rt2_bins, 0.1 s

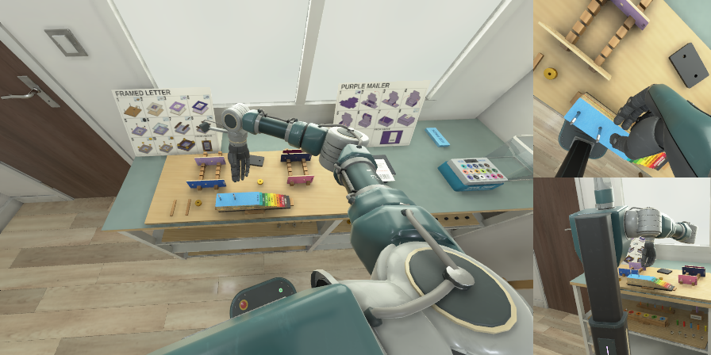R 508 -29 915, -75 24 -62, 62 -7 -78, 13, tips 15 33 125, 21 61 125, 5 61 125, -12 61 122, -27 62 109. Base. Head -18 56. Camera 122 -26 1467, 53 -17 -83, -31 -95 0

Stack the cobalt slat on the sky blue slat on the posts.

0 134 136 128 122 109 129 222 128 128 128 128 128 128 128 128 128 128 128 128 128 128 128 128 128 128 128 128
